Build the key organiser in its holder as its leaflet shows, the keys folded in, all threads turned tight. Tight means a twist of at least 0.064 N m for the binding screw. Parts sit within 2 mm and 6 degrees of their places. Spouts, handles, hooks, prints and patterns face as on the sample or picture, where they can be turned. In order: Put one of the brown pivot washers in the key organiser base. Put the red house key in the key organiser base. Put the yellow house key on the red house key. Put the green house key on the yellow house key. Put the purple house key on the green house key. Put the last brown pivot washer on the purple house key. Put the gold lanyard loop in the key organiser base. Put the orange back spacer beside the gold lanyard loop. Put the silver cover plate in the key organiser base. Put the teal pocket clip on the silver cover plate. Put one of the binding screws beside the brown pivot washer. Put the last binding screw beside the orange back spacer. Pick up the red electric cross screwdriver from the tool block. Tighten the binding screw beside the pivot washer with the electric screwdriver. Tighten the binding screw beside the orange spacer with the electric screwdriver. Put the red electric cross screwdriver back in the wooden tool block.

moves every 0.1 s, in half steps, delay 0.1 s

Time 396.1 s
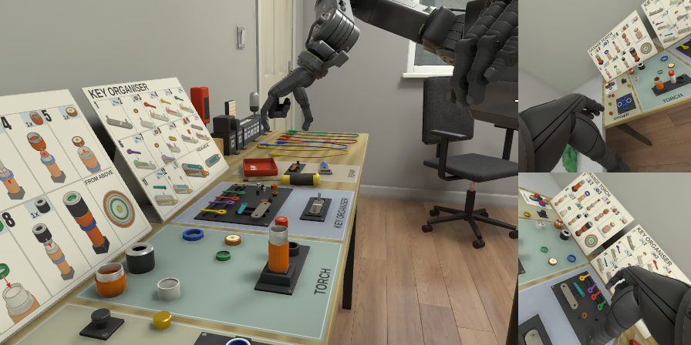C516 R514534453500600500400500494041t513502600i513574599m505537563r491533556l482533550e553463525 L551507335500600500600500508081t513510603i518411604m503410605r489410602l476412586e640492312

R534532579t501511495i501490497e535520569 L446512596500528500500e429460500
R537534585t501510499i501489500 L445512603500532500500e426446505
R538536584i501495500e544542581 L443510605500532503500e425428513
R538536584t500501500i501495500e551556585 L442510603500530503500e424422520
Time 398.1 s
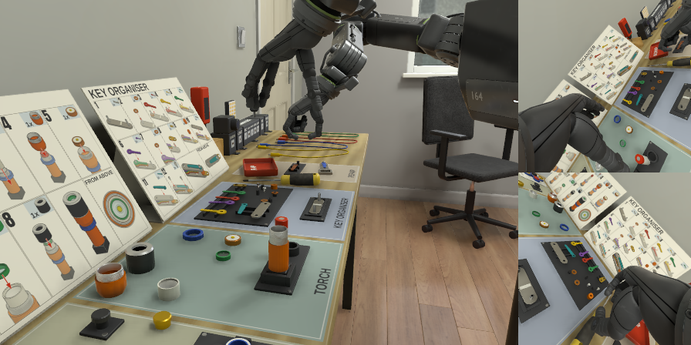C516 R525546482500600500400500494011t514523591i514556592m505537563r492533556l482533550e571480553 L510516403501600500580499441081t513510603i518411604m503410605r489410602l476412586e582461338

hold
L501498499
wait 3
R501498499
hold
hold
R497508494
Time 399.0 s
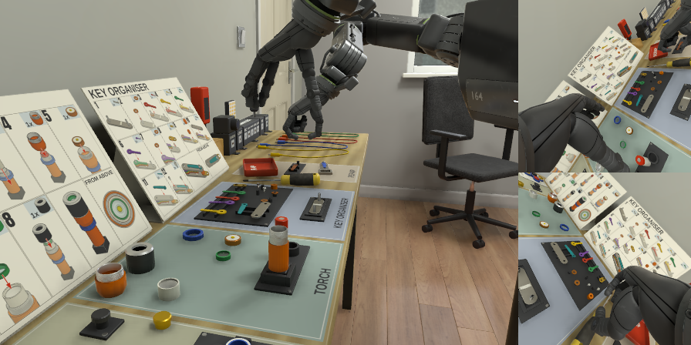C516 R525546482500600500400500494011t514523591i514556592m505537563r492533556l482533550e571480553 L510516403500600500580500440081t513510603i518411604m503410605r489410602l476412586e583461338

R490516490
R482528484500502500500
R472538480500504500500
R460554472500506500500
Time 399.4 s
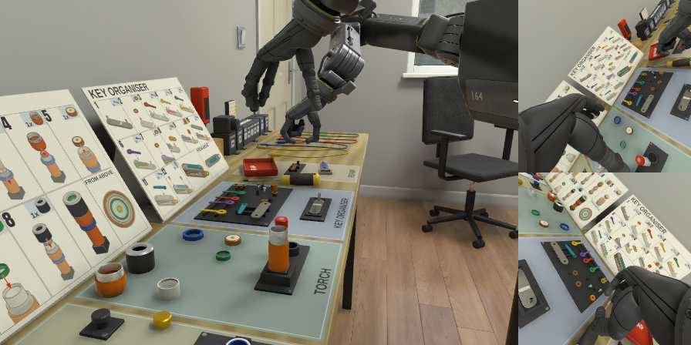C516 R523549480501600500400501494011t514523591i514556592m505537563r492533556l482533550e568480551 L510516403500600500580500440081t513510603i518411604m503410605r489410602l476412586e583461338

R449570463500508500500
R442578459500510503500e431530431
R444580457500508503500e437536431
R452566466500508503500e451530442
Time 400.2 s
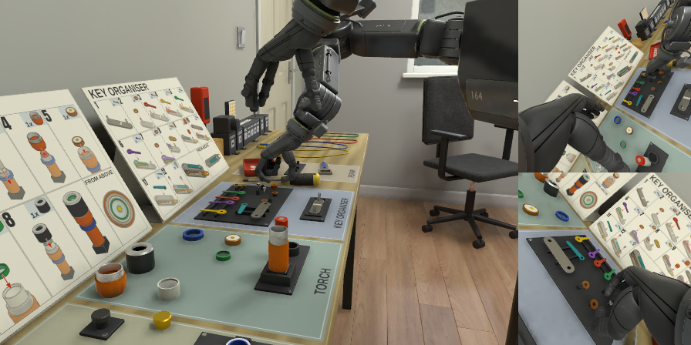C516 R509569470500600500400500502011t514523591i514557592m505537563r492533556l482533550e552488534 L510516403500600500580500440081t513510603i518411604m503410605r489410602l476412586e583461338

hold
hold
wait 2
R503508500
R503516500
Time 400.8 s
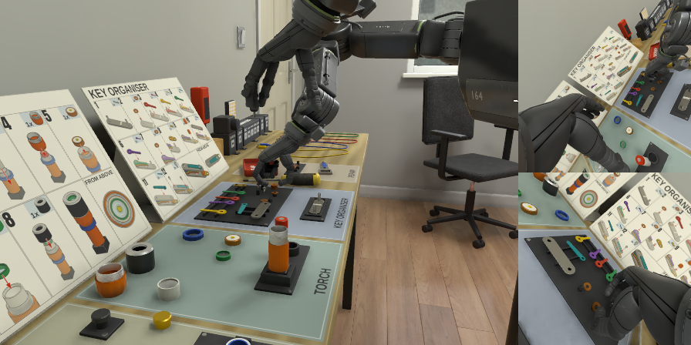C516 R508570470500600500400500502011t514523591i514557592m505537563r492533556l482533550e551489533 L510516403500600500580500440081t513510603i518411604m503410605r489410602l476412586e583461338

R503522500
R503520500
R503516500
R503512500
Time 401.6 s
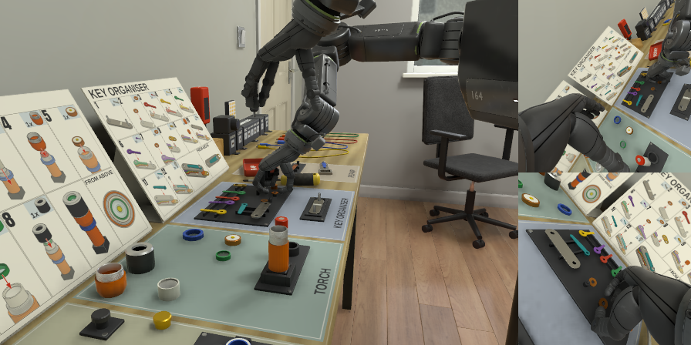C516 R508575470500600500400500502011t514523591i514557592m505537563r492533556l482533550e551492532 L510516403500600500580500440081t513510603i518411604m503410605r489410602l476412586e583461338

R503498500
hold
Rt500505500i501495500
hold
Ri501495500
Ri500495500
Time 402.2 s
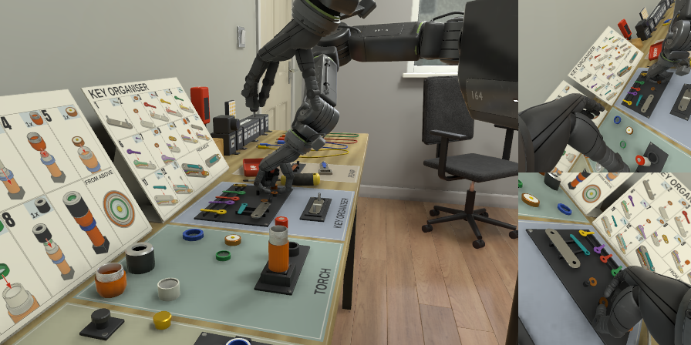C516 R508575470500600500400500502006t514526591i515552592m505537563r492533556l482533550e551492533 L510516403500600500580500440081t513510603i518411604m503410605r489410602l476412586e583461338

Rt500497500i500495500
Rt500498499i500499499r500500499
Rt500502498i500498498m500500498r500500498l500500498
Rt500503498m500500497r500500497l501500498
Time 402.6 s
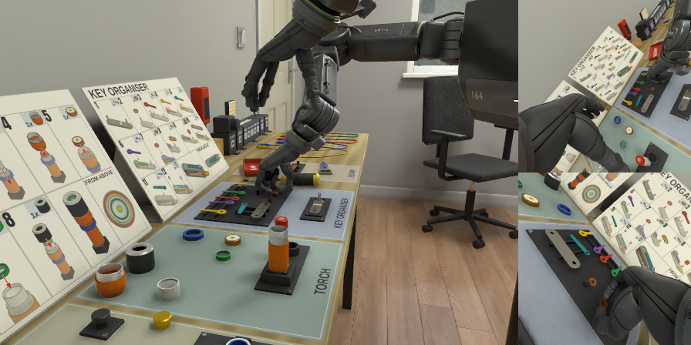C516 R508575470500600500400500502006t514525591i515550592m505536563r492534556l482533550e551492533 L510516403500600500580500440081t513510603i518411604m503410605r489410602l476412586e583461338

Rt500504499i500497499
Rm500500497r500500498l501500498
Rm500500497r500500498l500500498
Rr500500498l500500498
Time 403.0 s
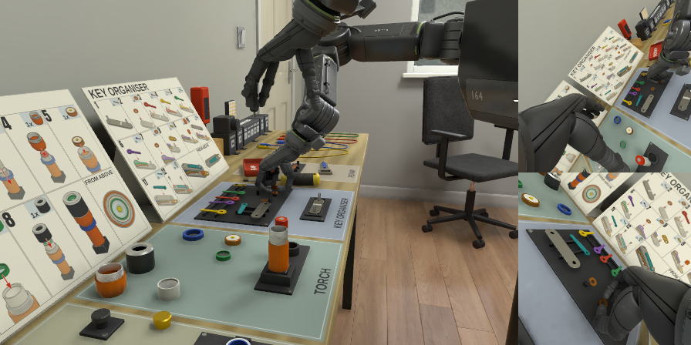C516 R508575470500600500400500502005t514526590i515550591m505537559r492533553l483533548e551492533 L510516403500600500580500440081t513510603i518411604m503410605r489410602l476412586e583461338

Rm500500498r500501498
hold
Rl500501499
R501492501
R503484500
R503470497500502500500i501496499r500501499
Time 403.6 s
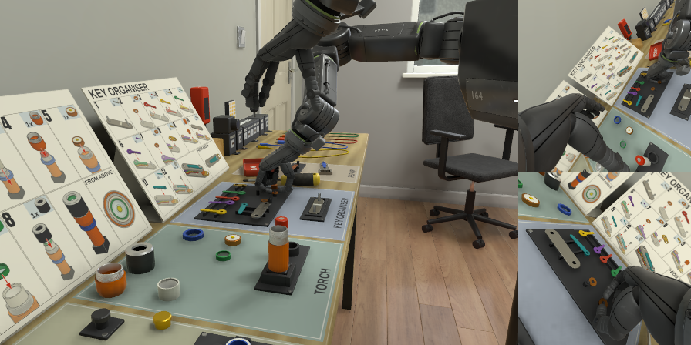C516 R508575470500600500400500502005t514526590i515550591m505537556r492534550l482534546e551492533 L510516403500600500580500440081t513510603i518411604m503410605r489410602l476412586e583461338

R509460492e499472496
R521460470500510500500
R540468446500516500500
R555482425501522499500
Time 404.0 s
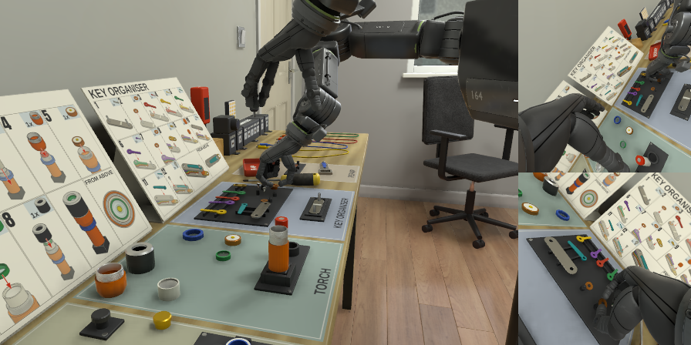C516 R510569467500600499400500505004t514526590i516549592m505537556r492535550l482534545e550488530 L510516403500600500580500440081t513510603i518411604m503410605r489410602l476412586e583461338

R564492414501524499500e458498409
R567498411501524499500e456486385
R564500414500524500500e462472377
R552500428501520501500e472468387
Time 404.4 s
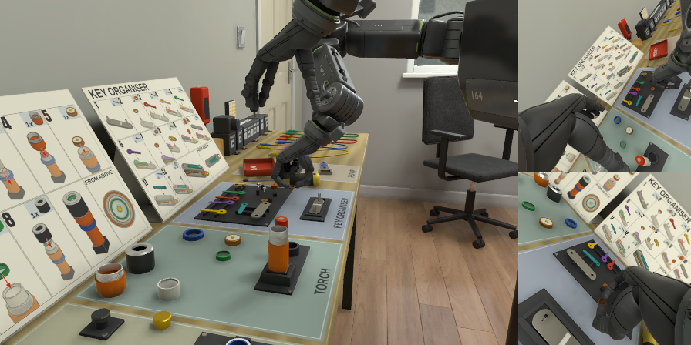C516 R520567454500600500402501518004t514526590i516549592m505537556r492535550l482534545e543487514 L510516403500600500580500440081t513510603i518411604m503410605r489410602l476412586e583461338

R541500445500516500500e483468404
R530498462500512500500e492472426
R521500476500508500500e496480448
R513500487e499488470
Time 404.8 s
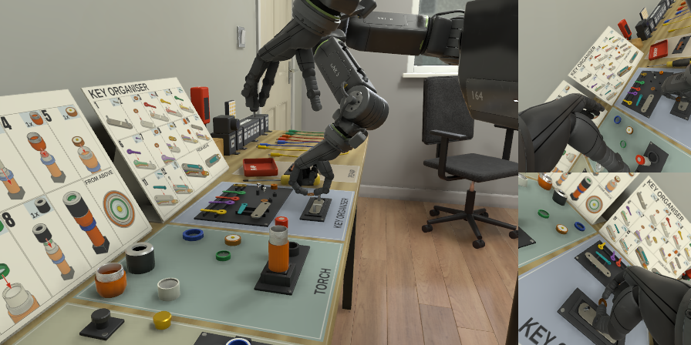C516 R526567445500600500404500527004t514526590i516549592m505537556r492535550l482534545e541482501 L510516403500600500580500440081t513510603i518411604m503410605r489410602l476412586e583461338

hold
hold
hold
hold
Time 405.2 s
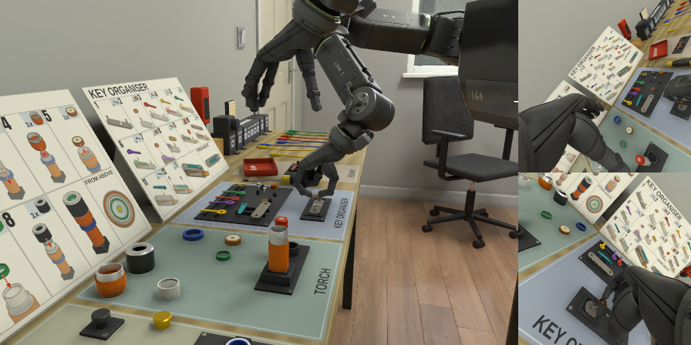C516 R527568444500600500404500528004t514526590i516549592m505537556r492535550l482534545e541481499 L510516403500600500580500440081t513510603i518411604m503410605r489410602l476412586e583461338

R501506496
R499512493e499500482
R499516493e499496476
R500516497e500492475
R501512499t501503499i501496497m500501499
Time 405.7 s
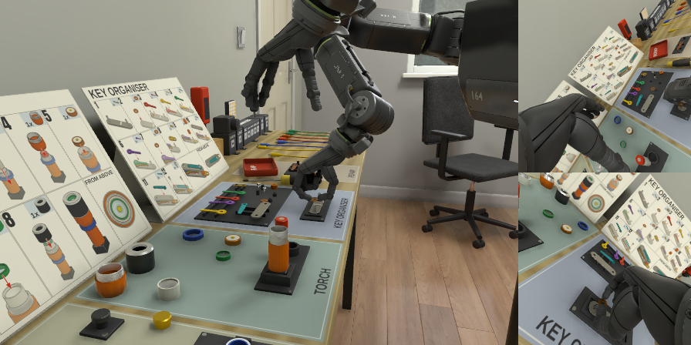C516 R527570443500600500404500528004t514526590i516549592m505537556r492535550l482534545e541481497 L510516403500600500580500440081t513510603i518411604m503410605r489410602l476412586e583461338

R501510501
R500508503
R501508504
R501508504
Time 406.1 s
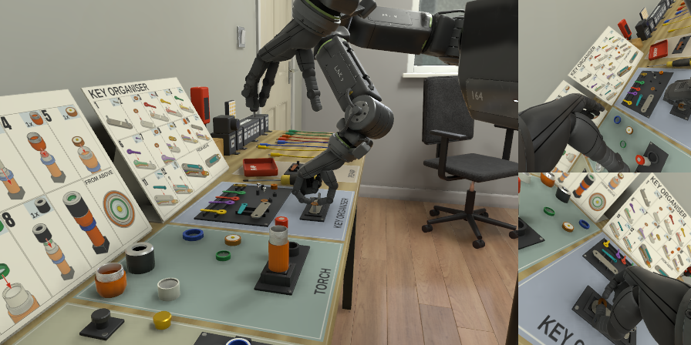C516 R527571443500600500404500528005t515526591i516549591m505538555r492535550l482534545e541481495 L510516403500600500580500440081t513510603i518411604m503410605r489410602l476412586e583461338

R501510501
R503510500
R503512500
R503510500
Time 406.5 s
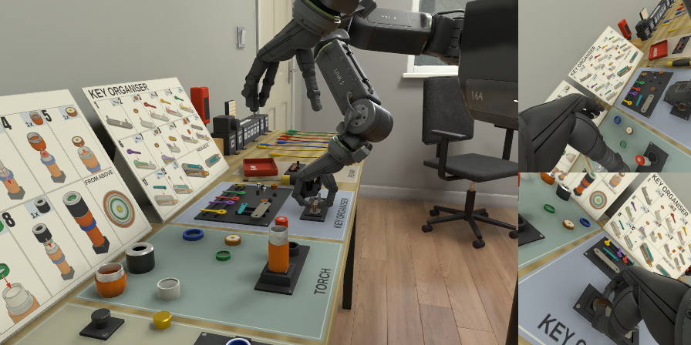C516 R527573443500600500404500528005t515525591i516549591m505538555r492535550l482534545e541483494 L510516403500600500580500440081t513510603i518411604m503410605r489410602l476412586e583461338

R501510501
hold
R501504501
hold
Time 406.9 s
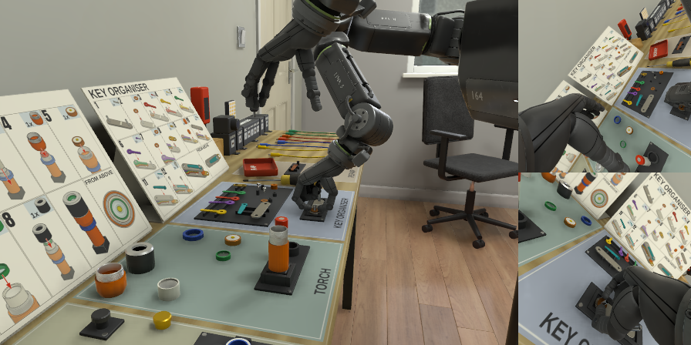C516 R527575443500600500404500528005t515525591i516549591m505538555r492535550l482534545e541484494 L510516403500600500580500440081t513510603i518411604m503410605r489410602l476412586e583461338

hold
hold
Rt500503499i500497499
Rt500501500i500499500
Rt500499500i500501500
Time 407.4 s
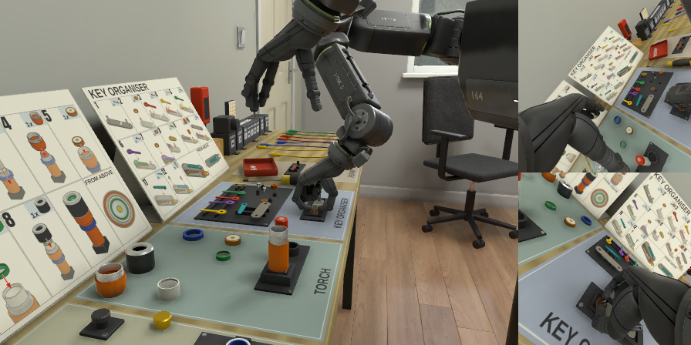C516 R527575443500600500404500528005t515525591i516549591m505538555r492535550l482534545e541484494 L510516403500600500580500440081t513510603i518411604m503410605r489410602l476412586e583461338

Rt500498500i500502500
Rt500497500i500503500
Ri499505500m500499503r500500502l500500501
Rt500499500m500499504r500499504l500500502
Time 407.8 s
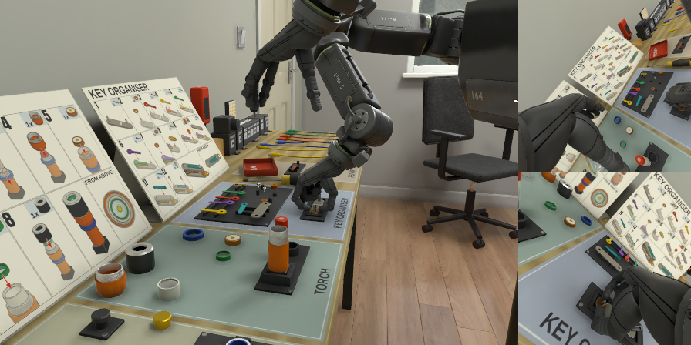C516 R527575443500600500404500528009t515523591i516551591m505538555r492535550l482534545e541484494 L510516403500600500580500440081t513510603i518411604m503410605r489410602l476412586e583461338

Ri499503500m500500505
Rm500500504r500499503
Rl500500501
Rr500500502l500500501
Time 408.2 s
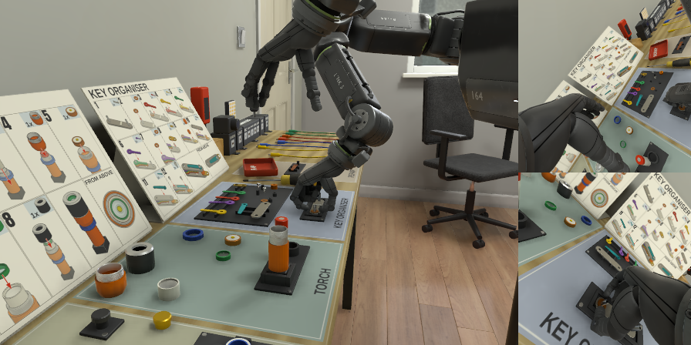C516 R527575443500600500404500528010t515523591i515555591m505537562r492534555l482534548e541484494 L510516403500600500580500440081t513510603i518411604m503410605r489410602l476412586e583461338

Rm500500501l501499503
Rt499501499
hold
Rt499500500
R501492501t499497500i499503500
R501478501t500497500
R497464503500494500500
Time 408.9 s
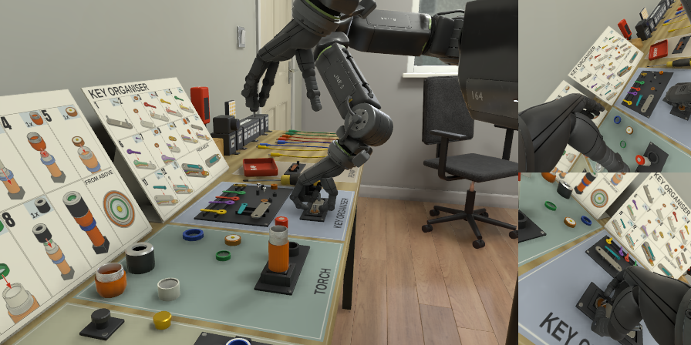C516 R527574443500600500404500528012t514522590i514556591m505537562r492534556l483533550e541484494 L510516403500600500580500440081t513510603i518411604m503410605r489410602l476412586e583461338

R487454507500480500500e508456525
R475458514500460500500i500501500
R459470521500438500500e514472576
R449484525500422500500e517506610
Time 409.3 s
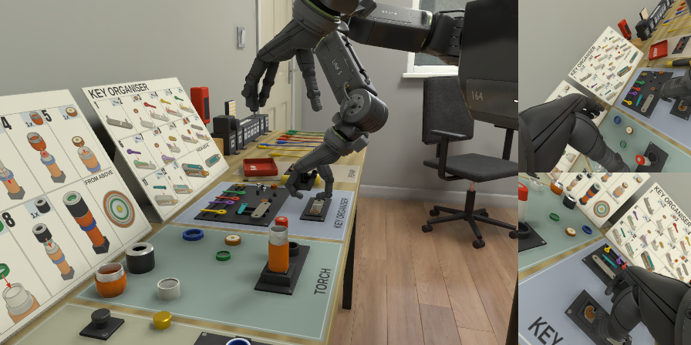C516 R524568444500600500401500516014t514521590i514558591m505537562r492534556l483533550e542478498 L510516403500600500580500440081t513510603i518411604m503410605r489410602l476412586e583461338

R441492528500414500500e521530623
R438498531499410501500e527546623
R438498531499410501500e529544606
R438500531499408501500e528536585
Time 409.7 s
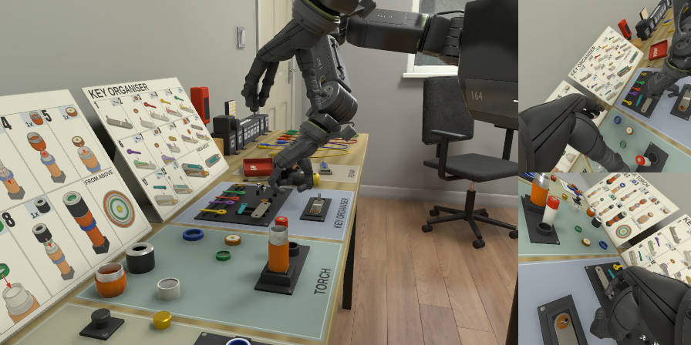C516 R515567448501600501405501469014t514521590i514559591m505537562r492534556l483533550e545480515 L510516403500600500580500440081t513510603i518411604m503410605r489410602l476412586e583461338

R438500531499408501500e523518557
R441500528497414500500e510492518
R445496524496424501500e500490497
R446492520496434504500e500524506
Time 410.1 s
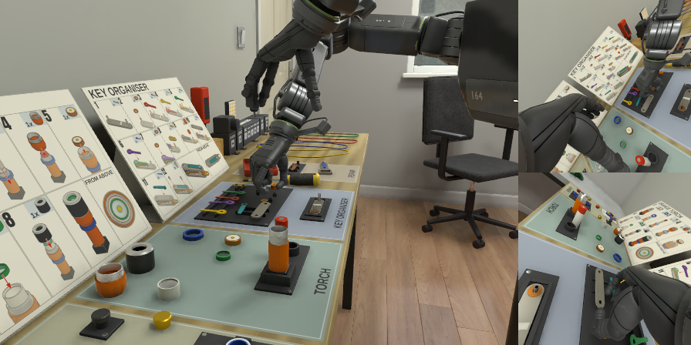C516 R505568452503600502432503427014t514521590i514559591m505537562r492534556l483533550e548484526 L510516403500600500580500440081t513510603i518411604m503410605r489410602l476412586e583461338

R448494518497434506500e503582520
R446498523497424503500e501608510
R446500528497416500500e494606486 Le497504500
R446498528497414500500
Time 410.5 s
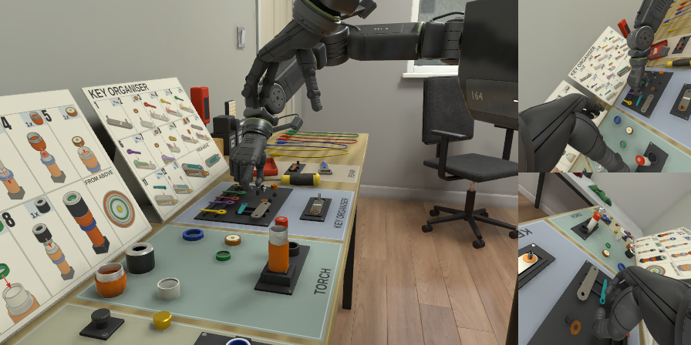C516 R494567456501600502470502405014t514521590i514559591m505537562r492534556l483533550e548496527 L510516403500600500580500440081t513510603i518411604m503410605r489410602l476412586e582460338

R455502523496422501500
R465500513496438501500
R477506508499458501500
R489512506499476501500
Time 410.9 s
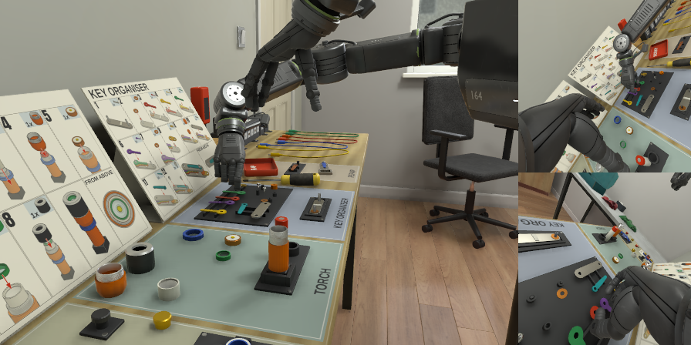C516 R488567459501600500505500400014t514521590i514559591m505537562r492534556l483533550e546503520 L510516403500600500580500440081t513510603i518411604m503410605r489410602l476412586e583461338

R496514504
hold
R501502501501498501500
hold
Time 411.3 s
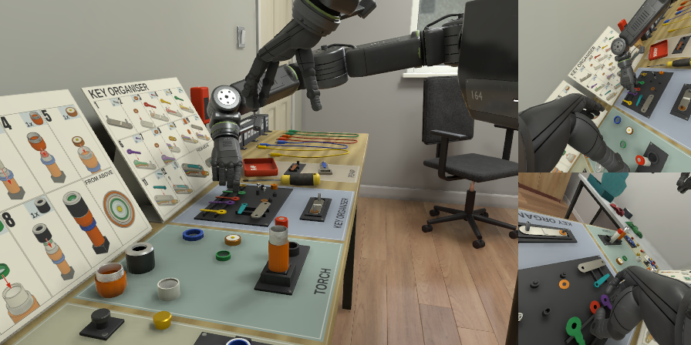C516 R487569460500600499513499401014t514521590i514559591m505537562r492534556l483533550e545506515 L510516403500600500580500440081t513510603i518411604m503410605r489410602l476412586e583461338

hold
R503508500
R504516501
R504522501
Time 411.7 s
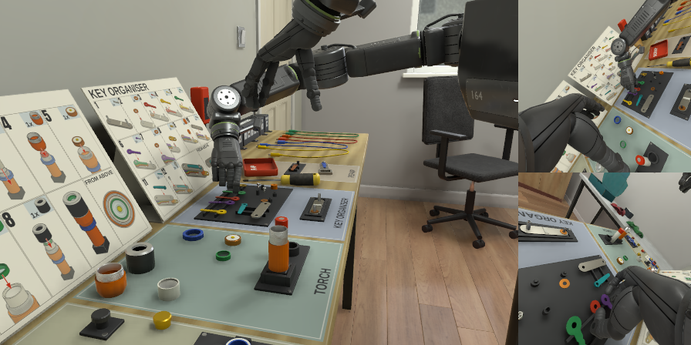C516 R486570460500600500513500401014t514521590i514559591m505537562r492534556l483533550e544506515 L510516403500600500580500440081t513510603i518411604m503410605r489410602l476412586e583461338

R504522501
R503518500
R503512500
R503506500
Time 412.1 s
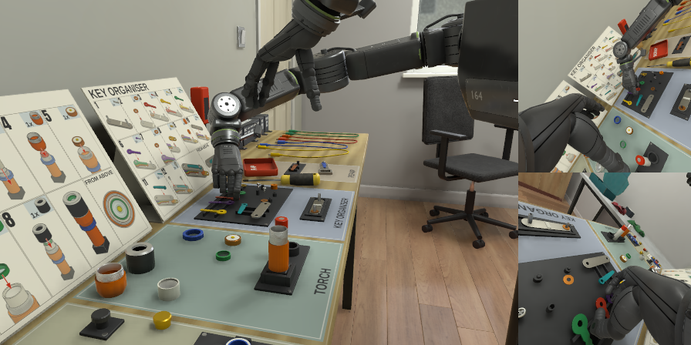C516 R487574460500600500513500401014t514521590i514559591m505537562r492534556l483533550e545508514 L510516403500600500580500440081t513510603i518411604m503410605r489410602l476412586e583461338

hold
R503500500
hold
hold
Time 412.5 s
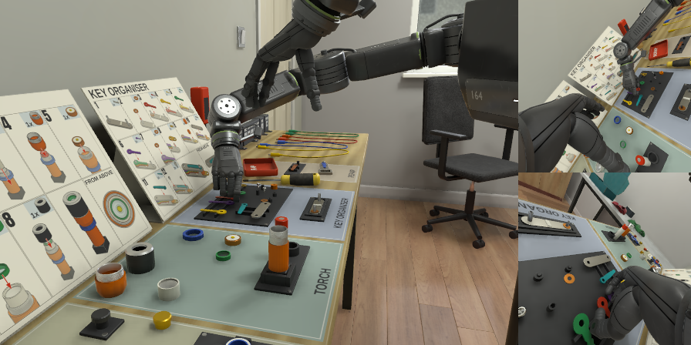C516 R487574460500600500513500401014t514521590i514559591m505537562r492534556l483533550e545509513 L510516403500600500580500440081t513510603i518411604m503410605r489410602l476412586e583461338

Rt500503500i500496500
Rt500505500i500495500
hold
Ri500495500
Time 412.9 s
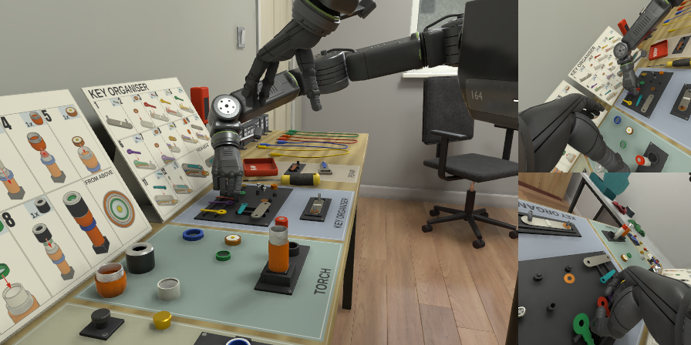C516 R487574460500600500513500401009t514525590i515554592m505537562r492534556l483533550e545509513 L510516403500600500580500440081t513510603i518411604m503410605r489410602l476412586e583461338

Ri500495500
Ri500497500
Rt500500499i500498498m500500499r500500499l500500499
Rt500501499m500500497r500500497l500500498
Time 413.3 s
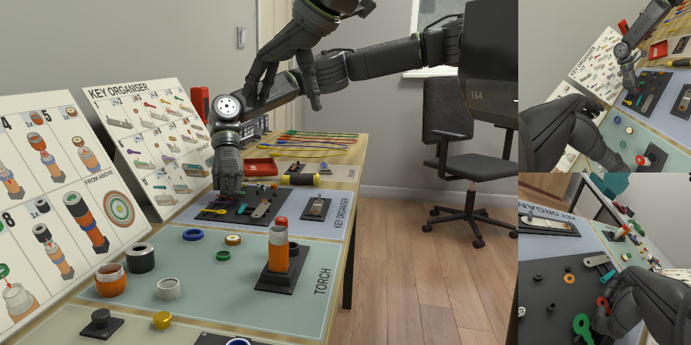C516 R487574460500600500513500401007t514525591i515552592m505537562r492534556l483533550e545509513 L510516403500600500580500440081t513510603i518411604m503410605r489410602l476412586e583461338

Rt501503499i501496498
Rt501504499m500500497l500500498
Rm500500497r500500498l500500498
Rr500500498
